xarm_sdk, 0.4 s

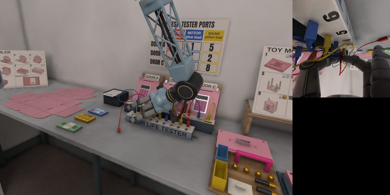R 594 514 77, -32 71 -62, -92 -40 2, 5, tips 0 -16 158, 30 104 173, 0 12 161, -30 94 177. Base. Camera 375 -188 402, 27 90 -34, 96 -27 5
arm.set_servo_cartesian([593.7, 513.5, 77.4, 178.6, 51.3, -67.4])
arm.set_gripper_position(28)
arm.move_thumb(0.0, -16.1, 157.6)
arm.move_index(30.3, 104.3, 172.6)
arm.move_middle(0.0, 12.2, 160.7)
arm.move_ring(-30.3, 93.7, 176.5)
base.move(0.0, 0.0, 0.0)

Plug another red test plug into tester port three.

arm.set_servo_cartesian([594.2, 513.7, 60.6, 178.9, 52.7, -66.9])
arm.set_gripper_position(0)
arm.move_thumb(0.0, -5.1, 151.7)
arm.move_index(30.3, 106.9, 170.7)
arm.move_middle(0.0, -6.8, 149.6)
arm.move_ring(-30.3, 93.8, 176.4)
base.move(-0.1, 0.2, 0.0)
